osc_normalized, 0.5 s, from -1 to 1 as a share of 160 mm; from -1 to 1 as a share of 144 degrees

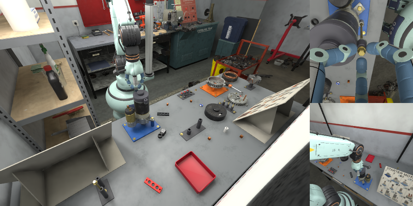R 243 -57 256, 0 0 -100, -91 42 0, 18, tips 0 -16 146, 15 9 146, -15 9 146. Base. Camera 803 -302 658, -64 41 -65, 55 84 -1

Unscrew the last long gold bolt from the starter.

[-0.001, 0.002, 0.012, 0.000, -0.001, -0.340, 0.71, 0.000, -0.007, 0.000, 0.000, 0.000, 0.000, 0.000, 0.000, 0.000, 0.000, 0.000, 0.000]
